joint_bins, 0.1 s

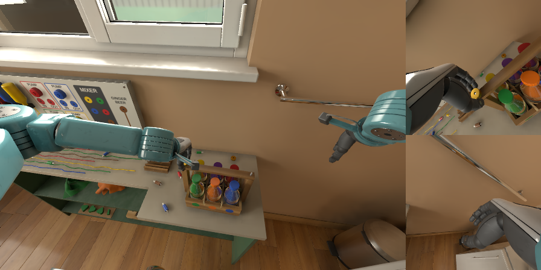R joints 102 64 -98 122 56 -92 97, 467 -336 292, 0 0 -100, 77 -64 0, 40, tips 15 20 124, 21 74 126, 4 74 125. L joints 86 41 -98 126 39 -80 89, 439 120 201, -1 0 -100, -100 6 0, 30, tips 16 -25 124, 21 -69 125, 4 -70 125. Torso joints 379. Base. Camera 127 12 640, 72 10 -69, 14 -99 0

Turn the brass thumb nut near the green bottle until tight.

128 128 128 128 128 128 128 106 128 128 128 128 128 128 128 128 128 125 115 132 119 134 103 155 64 128 126 128 128 130 128 128 130 128 128 128 128 128
